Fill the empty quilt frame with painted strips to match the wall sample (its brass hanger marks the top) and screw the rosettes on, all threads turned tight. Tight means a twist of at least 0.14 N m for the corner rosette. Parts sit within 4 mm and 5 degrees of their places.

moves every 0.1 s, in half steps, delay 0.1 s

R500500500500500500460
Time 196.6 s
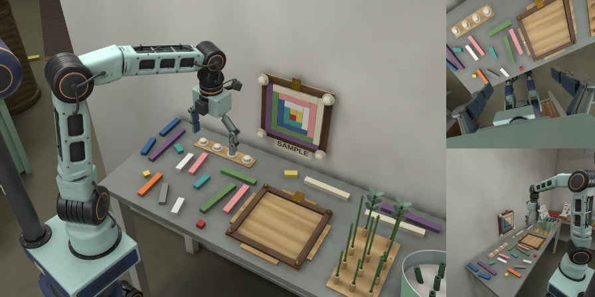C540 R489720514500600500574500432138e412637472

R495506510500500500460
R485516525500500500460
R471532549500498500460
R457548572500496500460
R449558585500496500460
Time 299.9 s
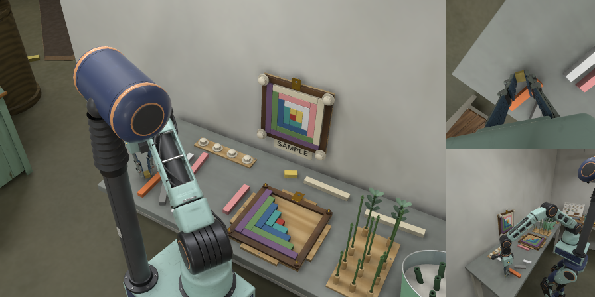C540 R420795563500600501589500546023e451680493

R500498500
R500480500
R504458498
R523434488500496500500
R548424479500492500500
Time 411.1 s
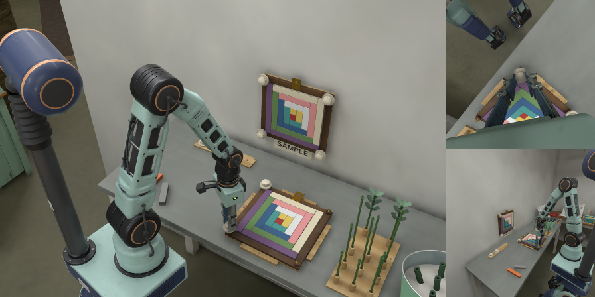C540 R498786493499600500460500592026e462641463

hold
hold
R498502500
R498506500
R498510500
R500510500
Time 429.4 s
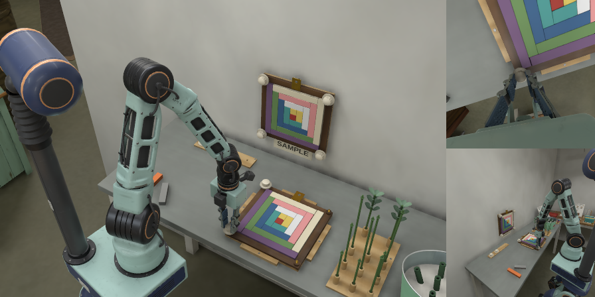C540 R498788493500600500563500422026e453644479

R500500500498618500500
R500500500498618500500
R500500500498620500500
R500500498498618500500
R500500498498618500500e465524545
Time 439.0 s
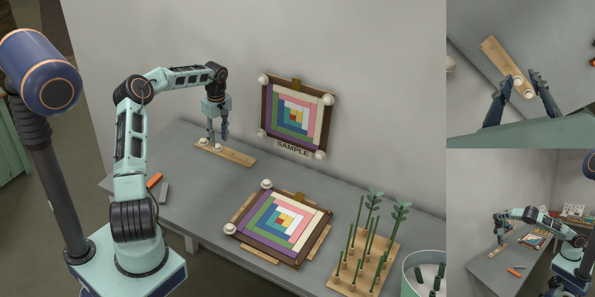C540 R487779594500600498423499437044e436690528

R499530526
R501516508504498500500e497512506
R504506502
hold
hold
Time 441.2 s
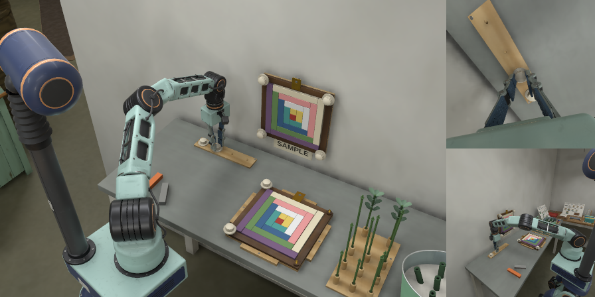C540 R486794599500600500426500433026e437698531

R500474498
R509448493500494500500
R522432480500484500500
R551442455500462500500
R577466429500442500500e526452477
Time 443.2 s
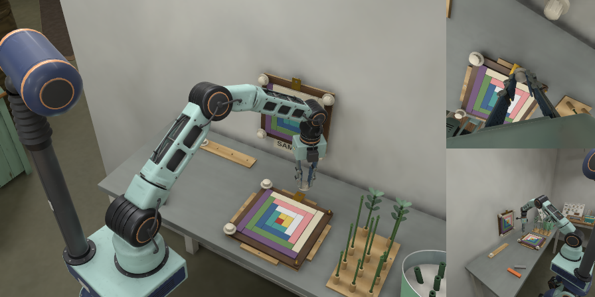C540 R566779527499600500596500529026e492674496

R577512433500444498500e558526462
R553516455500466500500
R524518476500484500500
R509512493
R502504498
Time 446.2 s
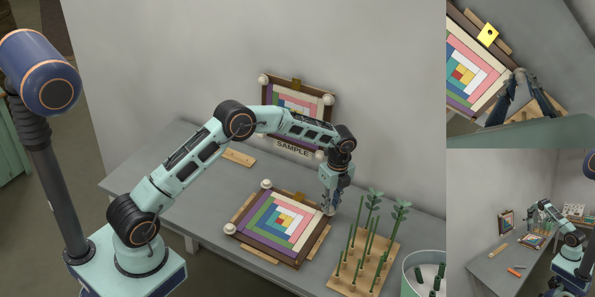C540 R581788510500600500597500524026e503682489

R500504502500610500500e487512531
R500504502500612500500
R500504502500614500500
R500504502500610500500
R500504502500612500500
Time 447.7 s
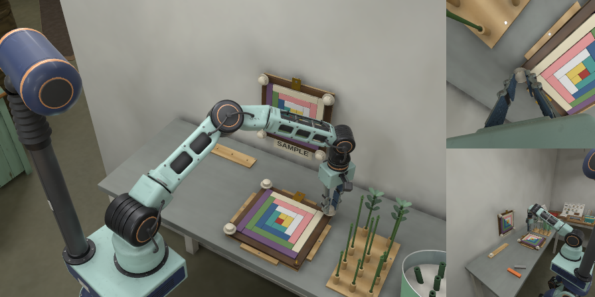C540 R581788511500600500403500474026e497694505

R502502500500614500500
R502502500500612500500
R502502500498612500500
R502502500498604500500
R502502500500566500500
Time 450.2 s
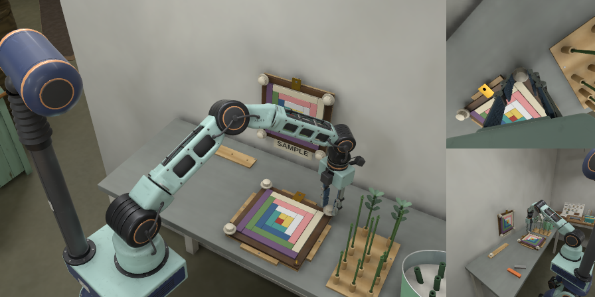C540 R581787510500600501574500432039e500684496

R500502500498390500500
R500500500500390500500
R498502500500390502500
R500504500500390500500e510494481
R502504500500406500479
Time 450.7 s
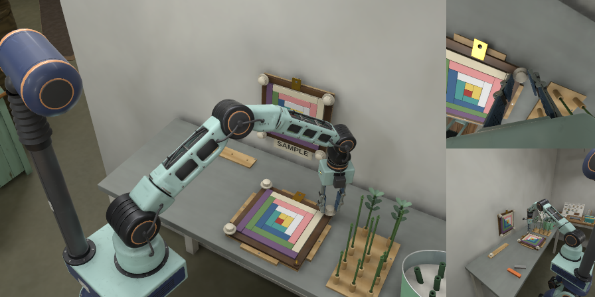C540 R581788511500600500595500531039e503682489

R500502500500484500500
R500500500500566500500
R498500500500604500500
R498500500500612500500
R498500500500610500500e489512527
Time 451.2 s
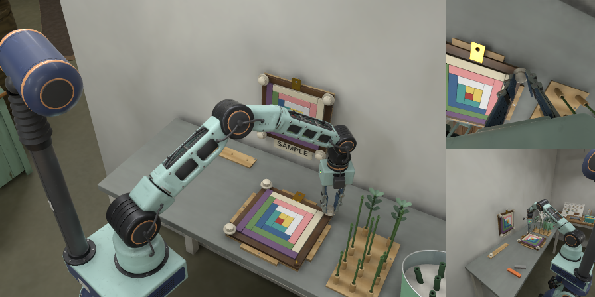C540 R581788510500600500598500483026e502683492

R498500500500610500500
R500500500500612500500
R500500500500610500500
R500500500500608500500e489518525
R500500500500608500500
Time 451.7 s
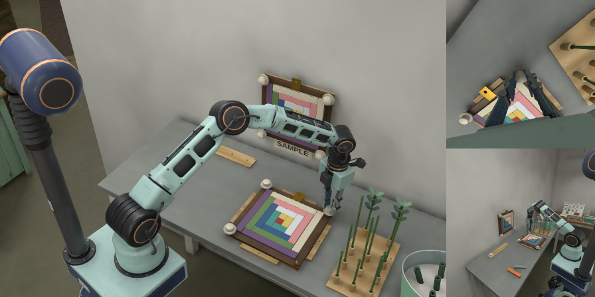C540 R581788511500600500535500406026e499687499

R500500500500610500500
R500500500500612500500
R500500500500610500500
R500500500500610500500e492520519
R500500500500610500500
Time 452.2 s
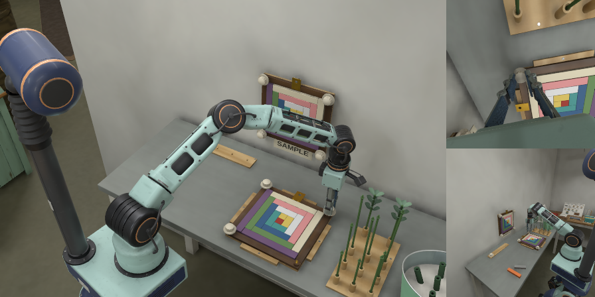C540 R581788511499600500436500423026e498692503

R500500500500610500500
R500500500500608500500
R500500500498610500500
R500500500498612500500e492522517
R500500500500610500500
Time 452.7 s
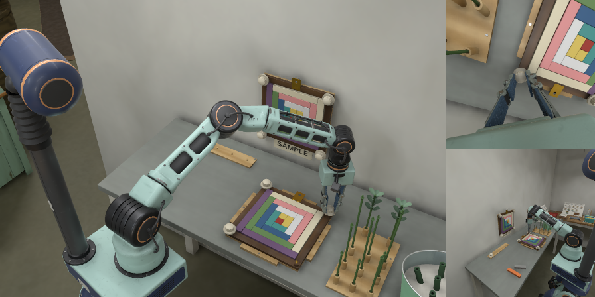C540 R581788511500600500402499517026e496696507

R500500500500610500500
R502500500500604500500
R502500500500564500500
hold
hold
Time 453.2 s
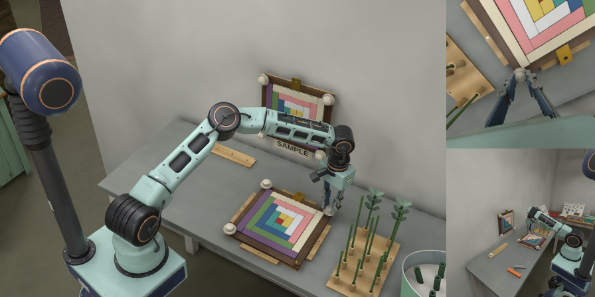C540 R581788511500600500436499577026e495699509

hold
R502498500500454500512e500498498
R500498500500406500500
R500496500500388500500
R500496498500390500500e503484490
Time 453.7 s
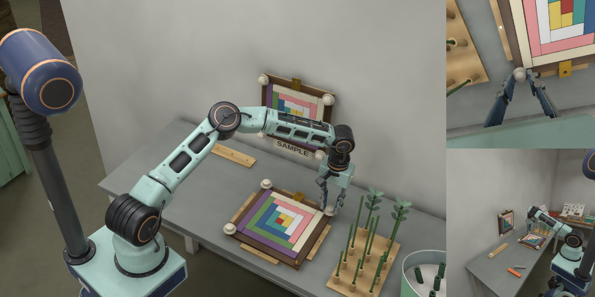C540 R581788511500600500405500532038e496696508

R500496500500390500500
R498500502500388500500
R500500500500390500500
R500498498500390500500e505486486
R500500500500388500500
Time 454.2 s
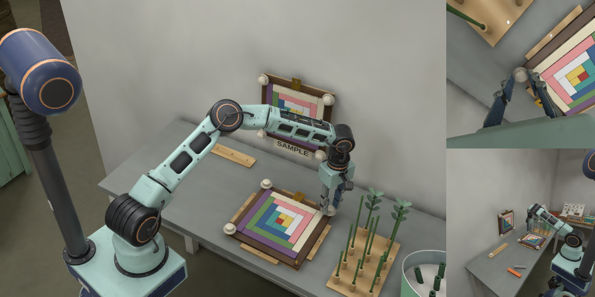C540 R581788511500600500425500434038e497692504

R498500500500388500500
R500500500500390500500
R500500500500392500500
R500500500500390500500e507488487
R500498500500390500500
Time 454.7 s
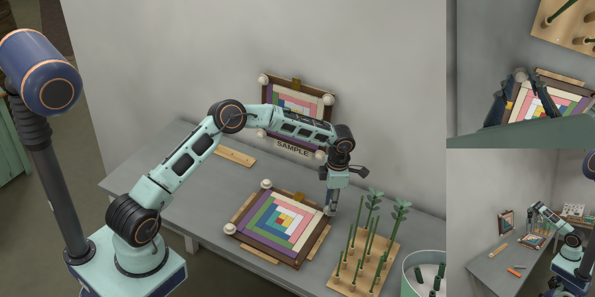C540 R581788510500600501520501402038e499687499

R500500500498390500500
R500500500498390500500
R500500502500390500500
R500500500500390500500e510490479
R498502498500390502500
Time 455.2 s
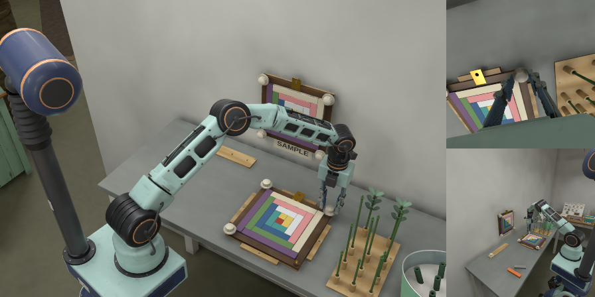C540 R581788510500600500595500468038e501683494

R500502500500390500500
R500502500500390500500
R500502502500404500480e508494485
R500502502500484500500
R500502498500566500500
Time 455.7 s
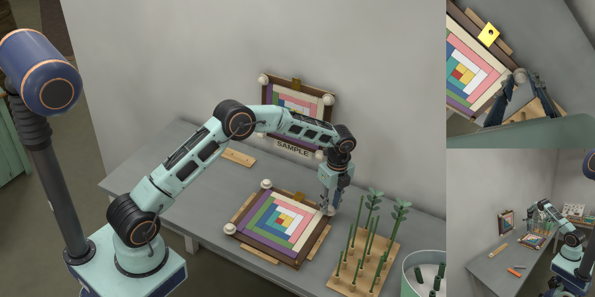C540 R581788511500600500591500541027e503682489

R500500500500604500500
R500500500500612500500
R498500500500610500500e489512527
R498500500500610500500
R498500500500610500500
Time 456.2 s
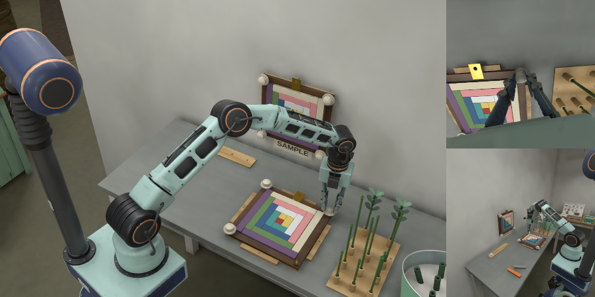C540 R581788511500600500584500445026e501685495

R498500500500612500500
R498500500500612500500e490518523
R498500500500612500500
R498500500500610500500
R498500500500610500500
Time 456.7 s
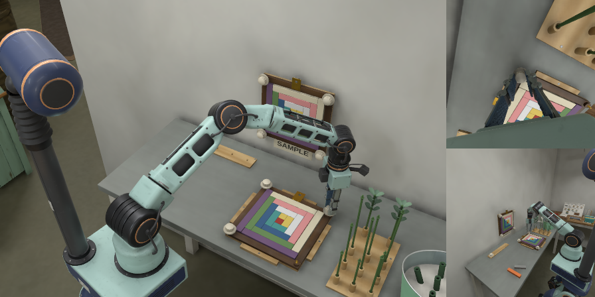C540 R581788511500600500493500400026e498689501

R498500500500610500500e492518521
R498500500500610500500
R498500502500610500500
R500500502500610500500
R500500502500612500500e494522518
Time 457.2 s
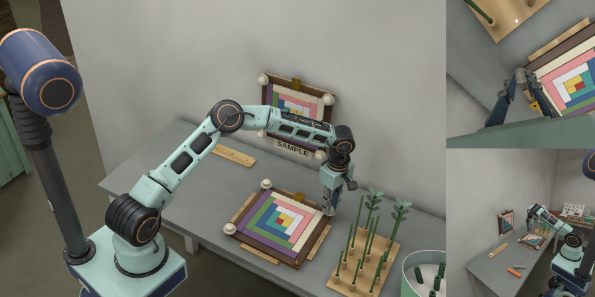C540 R581788510500600500411500455026e497693505

R500500502500612500500
R500500500500610500500
R500500500500610500500
R502500500500612500500e495522514
R502500500500602500500
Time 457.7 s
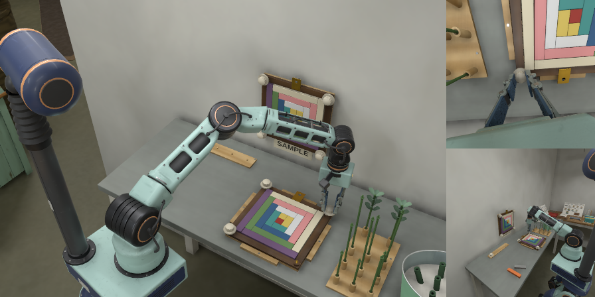C540 R581788511500600500417499556026e495698509

R502500500500564500500
R502500500500522500500
hold
hold
R502500500500452500512
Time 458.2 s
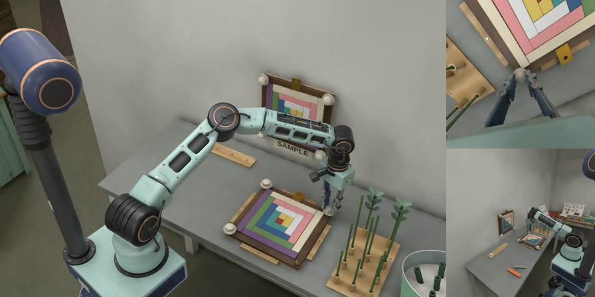C540 R581789511499600500436499577026e495700510

R502498500500406500500
R502498500500390500500e503482488
R500498498500388500500
R498498500500388500500
R500496500500388500500e503482488
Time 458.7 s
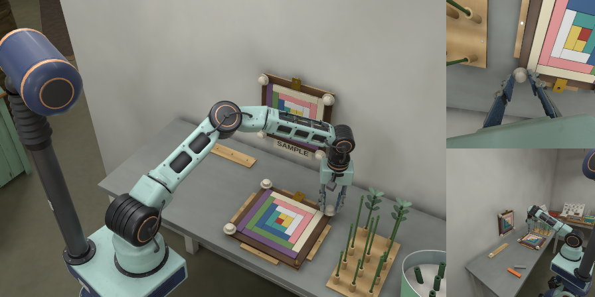C540 R581788511500600500400500490038e496695506

R500498500500390500500
R500500500500390500500
R500500498500390500500e505486486
R500498500500390500500
R500500500500390500500
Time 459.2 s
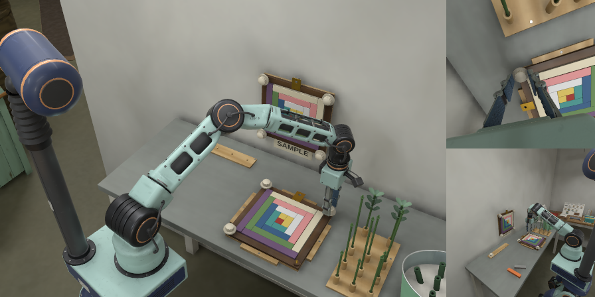C540 R581788511500600500459500409038e497690503

R500500500500390500500
R500500500500390500500e508488485
R500500500500390502500
R500500502500388500500
R500500500500390500500
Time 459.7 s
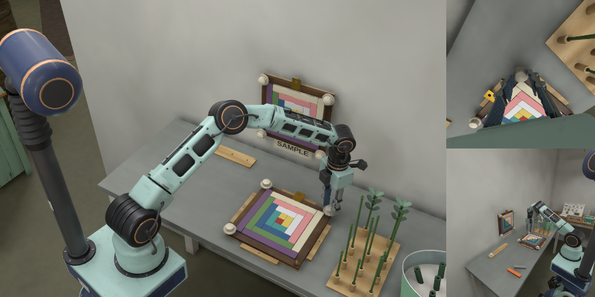C540 R581788511500600501558501419038e500686497

R498500500500390500500
R500500500500392500500e506488482
R500500500500390500500
R500502502500390500500
R500504498500390500500
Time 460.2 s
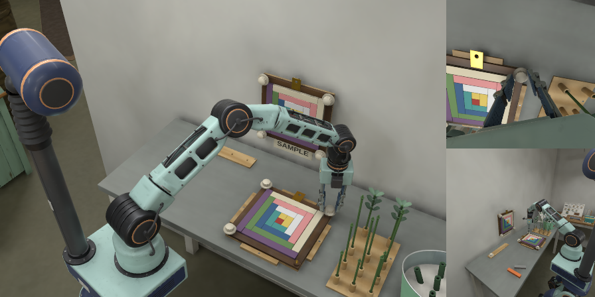C540 R581788511500600500599500510038e502683491

R500504500500406500480
R500502500500482500500e498500502
R500500500500566500500
R498500502500604500500
R498500500500610500500
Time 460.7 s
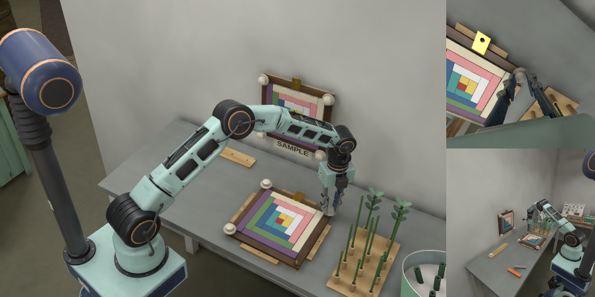C540 R581789511500600500600500504026e502683492

R498500500500610500500
R500500500500612500500e489516527
R500500500500610500500
R500500500500612500500
R500500500500612500500
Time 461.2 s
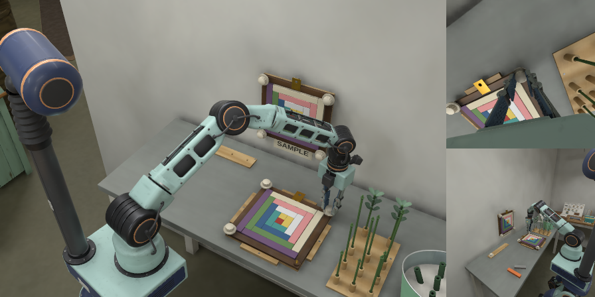C540 R581789511500600501553501415026e500686498

R500500500500610500500
R500500500500610500500e490520523
R500500500500610500500
R500500500500610500500
R500500500500610500500
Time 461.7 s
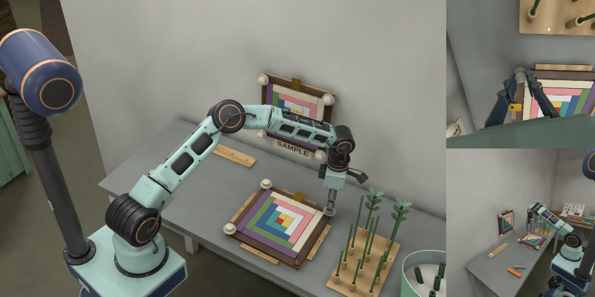C540 R581789511500600500454500411026e497691503

R500500500500612500500
R500500500500610500500e494520518
R500500500500610500500
R500500500500610500500
R500500498500612500500
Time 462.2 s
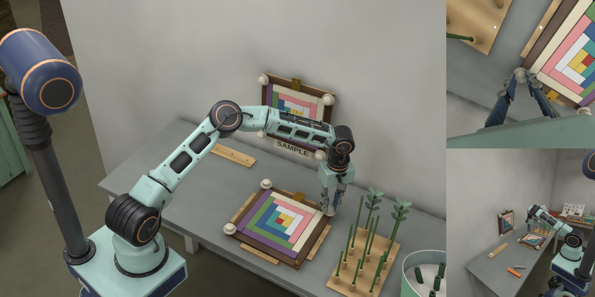C540 R581789511500600501400500496026e496695507

R500500498500612500500e494522516
R500500500500610500500
R502500500498602500500
R500500500500564500500
R500500500500522500500
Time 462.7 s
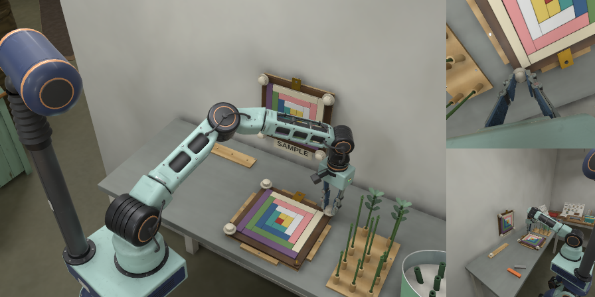C540 R581789511500600501435500576026e495700510

hold
hold
R500498500500454500512
R500496500500408500500e503488492
R500496498500392500500
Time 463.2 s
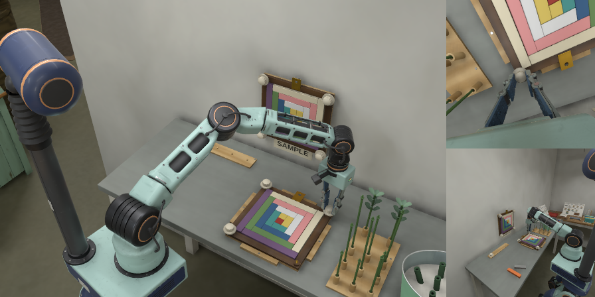C540 R581788511500600500414500551034e495698509

R500498500500388500500
R500498500500388500500
R500496500500388500500e505484488
R500498500500390500500
R500500500500390500500
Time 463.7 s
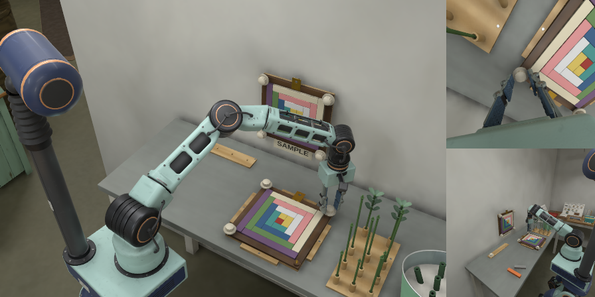C540 R581788511500600501413500451038e496693505

R500500500500390500500
R500500500500390500500e505488488
R500500498498390500500
R498500500500390500500
R498498502500390500500
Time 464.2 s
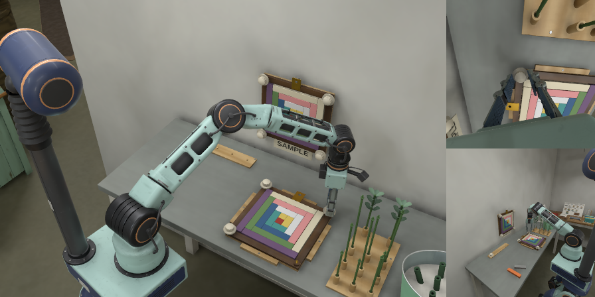C540 R581788511500600500500500400038e498688501

R500500500500392500500
R500500500500390500500e508488483
R500500498500388500500
R498500502500390500500
R500500500500390500500
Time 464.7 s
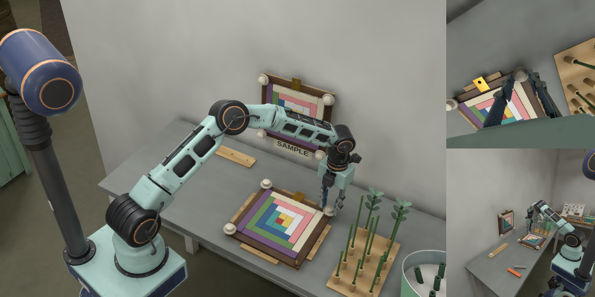C540 R581788511500600501586500450038e500684495

R500502500500390500500
R500502500500390500500e510492483
R500504500498390500500
R500504500498406500480
R500502500500482500500
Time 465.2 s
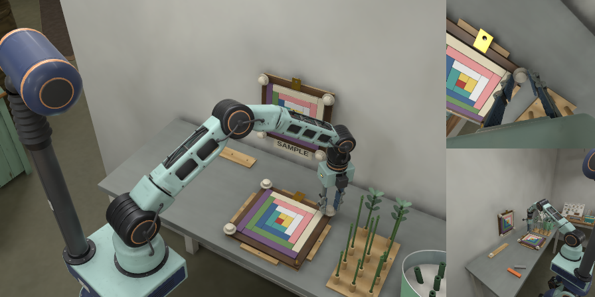C540 R580789511500600500589500545038e503682490

R500500500502566500500
R500500502500604500500
R498500500500612500500e487514529
R498500500500612500500
R498500500500612500500
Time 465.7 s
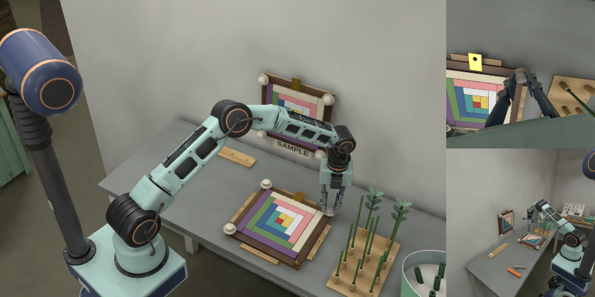C540 R581789511500600500593500463025e501685495

R498500500500610500500
R498500500500610500500
R498500500500610500500e491518525
R498500500500610500500
R498500500500610500500
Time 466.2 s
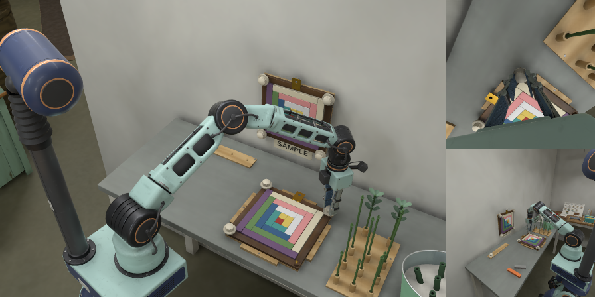C540 R581789511500600500515500401025e498688500

R498500500500612500500
R498500500500612500500
R500500500500610500500e494522520
R500500500500610500500
R500500500500610500500
